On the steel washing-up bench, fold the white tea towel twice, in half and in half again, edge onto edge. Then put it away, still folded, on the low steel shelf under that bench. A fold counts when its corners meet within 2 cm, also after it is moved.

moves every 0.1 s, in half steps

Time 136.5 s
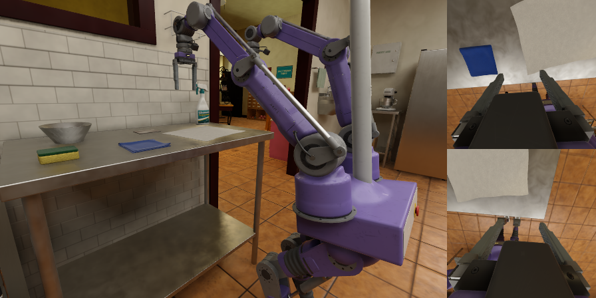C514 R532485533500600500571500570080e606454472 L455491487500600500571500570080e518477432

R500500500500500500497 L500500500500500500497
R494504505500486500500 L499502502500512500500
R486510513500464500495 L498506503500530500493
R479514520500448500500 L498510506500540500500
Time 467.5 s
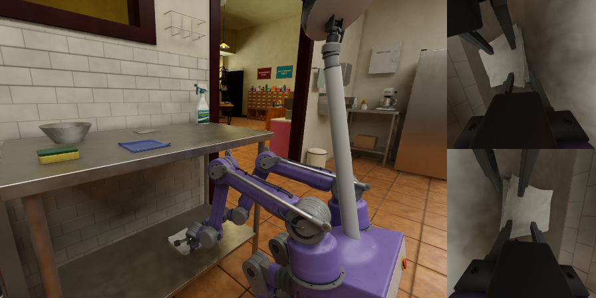C514 R462699510438576521445440557040e550572486 L453701494479581555546558432033e498566441

R558498469
R547498474
R530500484
R515502493
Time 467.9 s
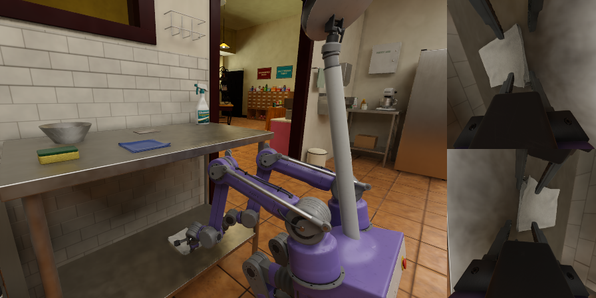C514 R472699505438576521445439557044e550568485 L453701494479581555546558432033e498566441

R505502496
R501500498
hold
hold
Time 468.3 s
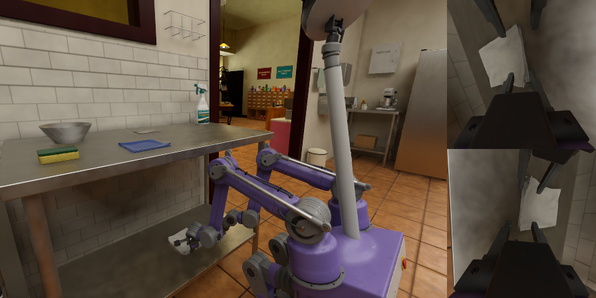C514 R473699504438576520445440557044e550568485 L453701494479581555546558432033e498566441

R478496507501496503495 L495492497501496503497
R454492514500494507489 L492482494504494505495
R443492516499494509500 L489482495505492506500
R443494516499494509495 L489486495504492505500
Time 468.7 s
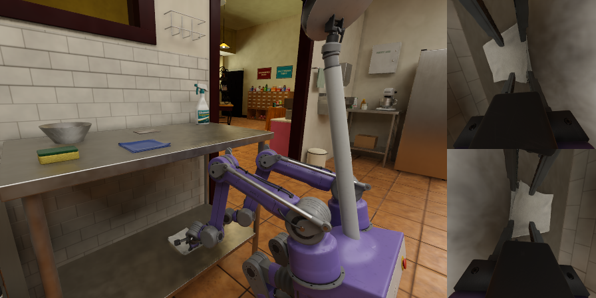C514 R464698507435574518445438556033e550570486 L452698493475579556547561436028e498565440

R443494516500494510500 L489488495504492505500
R443496516500494510496 L488490496504492508496
R441498515500494510500 L487494498504492508500
R441500515500494510500 L486498500504492505500
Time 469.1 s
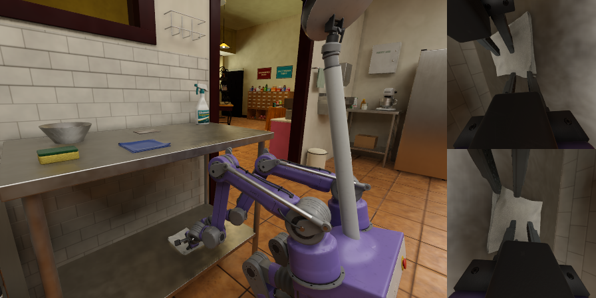C514 R450697511428568515447433553024e549575487 L449696492467576556547565441024e498564440

R442502513499496509500 L478500507504492505500
R442506513499496509500 L470504516504492505500
R444510514499494509500 L464506521504492505500
R446512514499494509500 L464508524504494505500
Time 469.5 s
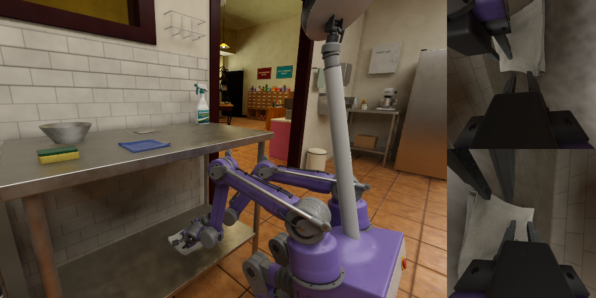C514 R437699514424564511449431551024e548584487 L442697496461573556548568445024e498567441

R459516510500496507500 L472512519502496504500
R475518507 L482514512501496503500
R489518502 L489514505
R497518501 L496516502
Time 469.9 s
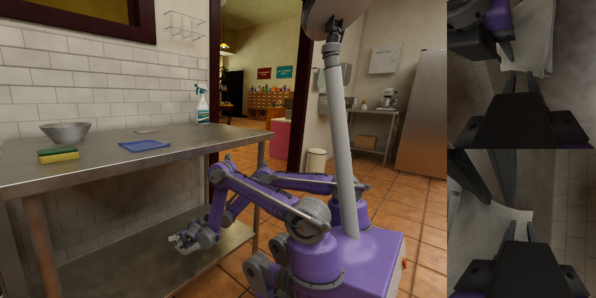C514 R432702515422562510450430551024e548593487 L438700498458572556548570447024e497571442

R500516500 L497518501
R499512502 L500518500
R500508500 L500516500
R500506500 L500512500
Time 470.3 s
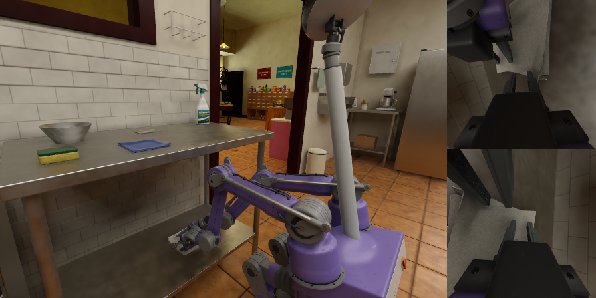C514 R432704515422562510451429551023e548596486 L438704498458572556548570447024e497575443

L502508497
R500504500500500500500 L507506493
L508504491
L510502492
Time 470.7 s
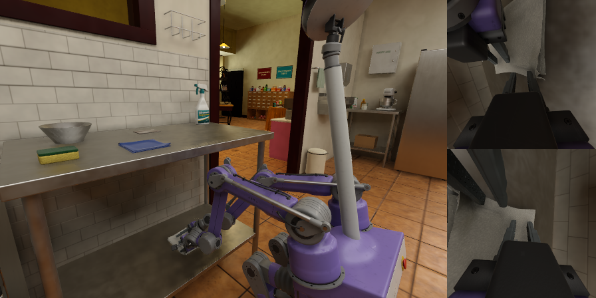C514 R432704515422562510451429551023e549596486 L440705497458571556548570447023e497576443

L510502492
L511502491
L511502491
L510502492
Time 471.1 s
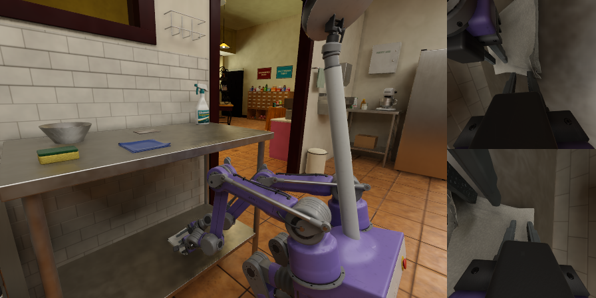C514 R432704515422562510451429551023e549596486 L442705495458571556548570447023e497575443

L510502492
L511502491
L510502490
L510502490
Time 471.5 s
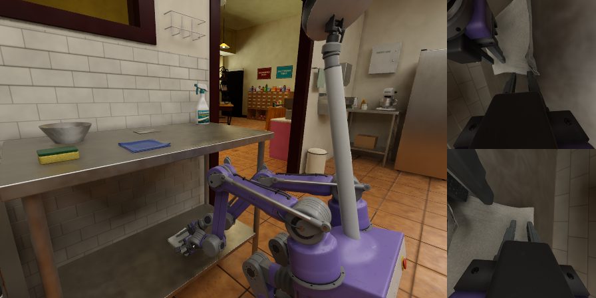C514 R432704515422562510451429551023e549596486 L444705493458571556548570447023e497575442

L510502492
L512500494
L513496492
L514492490
